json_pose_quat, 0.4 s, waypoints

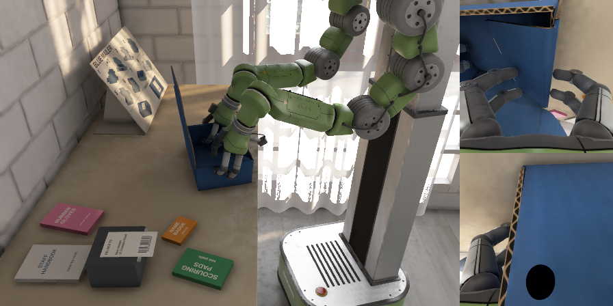R 523 -103 13, 53 1 -85, -1 100 0, 20, tips 18 -18 131, 18 18 130, -18 18 131, -18 -18 130. L 520 112 63, 38 -22 -90, 9 97 -21, 50, tips 18 31 130, 18 -35 132, -18 -31 131, -18 31 130. Base. Camera 698 1085 754, -17 -82 -55, -98 22 -2
{"right": {"position": [0.523, -0.103, 0.013], "rotation": [0.275, -0.003, 0.962, 0.003], "gripper": 0.020, "thumb": [0.018, -0.018, 0.131], "index": [0.018, 0.018, 0.130], "middle": [-0.018, 0.018, 0.131], "ring": [-0.018, -0.018, 0.130]}, "left": {"position": [0.520, 0.112, 0.063], "rotation": [0.196, 0.023, 0.974, -0.111], "gripper": 0.050, "thumb": [0.018, 0.031, 0.130], "index": [0.018, -0.035, 0.132], "middle": [-0.018, -0.031, 0.131], "ring": [-0.018, 0.031, 0.130]}, "base": [0.000, 0.000, 0.000]}

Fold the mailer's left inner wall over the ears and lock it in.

{"right": {"position": [0.522, -0.106, -0.002], "rotation": [0.293, -0.002, 0.956, 0.000], "gripper": 0.019, "thumb": [0.018, -0.018, 0.130], "index": [0.018, 0.018, 0.131]}, "left": {"position": [0.521, 0.113, 0.051], "rotation": [0.222, 0.018, 0.971, -0.086], "gripper": 0.043, "thumb": [0.018, 0.024, 0.130], "index": [0.018, -0.033, 0.132], "middle": [-0.018, -0.026, 0.131], "ring": [-0.018, 0.026, 0.130]}, "base": [0.000, 0.000, 0.001]}
